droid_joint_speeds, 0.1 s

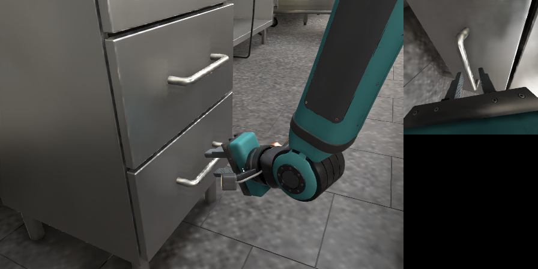R joints -17 62 104 -7 -53 82, 936 296 261, 84 37 -40, 30 31 90, 36. Camera 401 482 631, 85 -25 -47, -30 -95 -3

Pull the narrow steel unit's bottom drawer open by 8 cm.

[0.00, 0.04, -0.08, 0.00, 0.03, 0.00, 0.67]
